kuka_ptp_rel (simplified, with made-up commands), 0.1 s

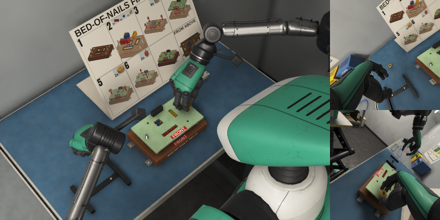R joints 102 65 -97 108 125 -62 -59, 437 -151 78, -1 7 -100, -5 100 7, 17, tips 15 29 124, 24 60 125, 6 63 126, -10 42 56, -22 42 51. L joints 100 64 -81 127 69 -80 60, 465 163 142, -4 -2 -100, -100 9 4, 32, tips 15 -23 124, 24 -71 125, 7 -70 125, -10 -40 66, -22 -39 60. Torso joints 238. Camera -102 498 1156, 42 -43 -80, -73 -68 -1

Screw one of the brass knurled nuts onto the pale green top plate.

R: PTP_REL {A1 0.38, A2 1.42, A3 -0.37, A4 2.04, A5 -2.46, A6 2.47, A7 4.93}
R: GRIP(2.6)
L: PTP_REL {A1 0.02, A2 -0.06, A3 0.00, A4 -0.08, A5 0.02, A6 -0.02, A7 -0.02}
L: GRIP(32.7)
